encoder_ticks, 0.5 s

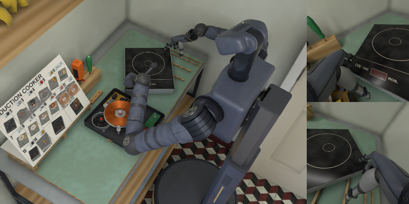R joints 10 62 -19 105 60 -51 32, 513 -344 911, -1 31 -95, 100 -5 -3, 71, tips 15 -12 123, 16 105 124, 6 43 74, -10 40 66, -22 39 60. L joints 39 21 -58 102 23 -70 66, 527 -22 904, -5 -36 -93, -100 6 3, 71, tips 15 12 123, 15 -104 124, 6 -44 74, -10 -40 66, -21 -39 59. Torso joints 757. Base. Camera -142 923 2253, 31 -53 -79, -80 -59 8
2161,2751,1834,3243,2727,1463,2411,71,15,-12,123,16,105,124,6,43,74,-10,40,66,-22,39,60,2486,2285,1392,3214,2312,1250,2805,71,15,12,123,15,-104,124,6,-44,74,-10,-40,66,-21,-39,59,757,0,0,2048

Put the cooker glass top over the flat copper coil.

2008,2647,1875,3508,2276,1227,2931,71,16,-11,123,16,105,124,6,43,74,-10,40,66,-21,39,59,2638,2240,1374,2882,2736,1437,2263,71,15,12,123,15,-105,124,6,-44,74,-10,-40,65,-21,-39,59,757,0,0,2048
